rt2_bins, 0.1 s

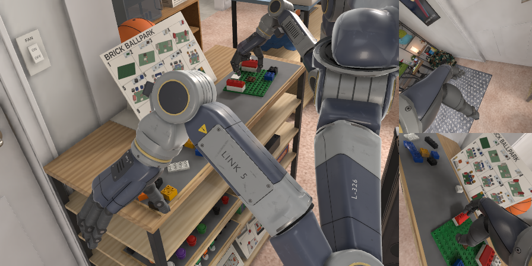R 367 -465 96, 0 0 -100, 94 34 0, 57, tips 15 11 124, 24 83 125, 7 83 125, -10 40 66, -22 39 59. L 402 410 296, 0 0 -100, -82 -57 0, 96, tips 15 12 123, 21 -106 124, 4 -106 125, -13 -107 122, -28 -104 102. Base. Camera 144 747 755, 27 -75 -60, -96 -28 -9

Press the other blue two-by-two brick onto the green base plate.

0 136 145 128 127 128 143 104 128 128 128 128 128 128 128 128 128 128 128 128 128 128 128 128 128 128 128 128 128 0 128 128 128 128 128 128 128 128 128 128 128 128 128 128 128 128 128 128
